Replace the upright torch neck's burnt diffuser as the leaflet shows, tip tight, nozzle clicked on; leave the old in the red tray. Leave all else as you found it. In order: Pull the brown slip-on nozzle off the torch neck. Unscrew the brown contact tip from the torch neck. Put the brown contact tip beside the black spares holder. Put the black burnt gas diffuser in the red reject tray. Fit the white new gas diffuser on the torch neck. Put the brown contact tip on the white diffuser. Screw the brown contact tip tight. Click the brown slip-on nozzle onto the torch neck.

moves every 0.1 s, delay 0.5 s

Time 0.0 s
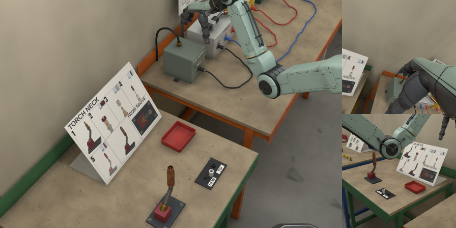C547 R519754601490599501437493577115t519487648i527625649m505626650r484626645e587759532

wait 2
Ri501500500m501500500r500488501
Ri502500500m502500500r500451492
Ri503500500m502500500r502431465
Rm502500500r503443438
Rr504475446
Rr501495472
hold
Ri500499500
R499500496t500504501i500494501m500496500
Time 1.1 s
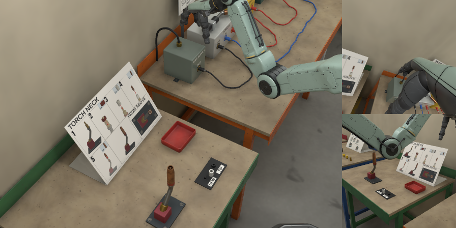C547 R519754601489599501437493577115t519487647i530625649m507626650r486553608e587759532

R498500490t500507501i500491501m500493500
R496500479500499500500t500509501i500489500m500490500
R494500466501497499500t500510500i500490500m500490500
R492500455503493499500t500510500i500490500m500489500
R491501449503489499500t500510500i500490500m500489500
